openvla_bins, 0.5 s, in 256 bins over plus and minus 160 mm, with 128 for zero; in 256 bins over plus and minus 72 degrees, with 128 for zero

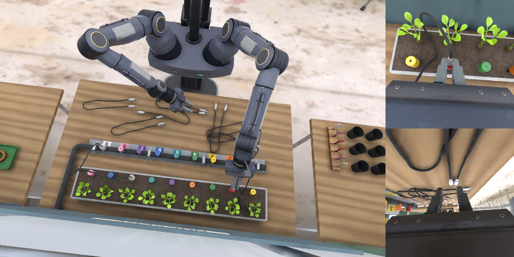R -15 -108 1210, 67 33 66, 10 -93 36, 27. L 180 244 986, -10 86 50, -99 -12 0, 9. Base. Camera 1957, 5 -35 -94

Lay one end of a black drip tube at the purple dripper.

128 128 128 128 128 128 62 127 131 141 129 128 127 0 128 128 128
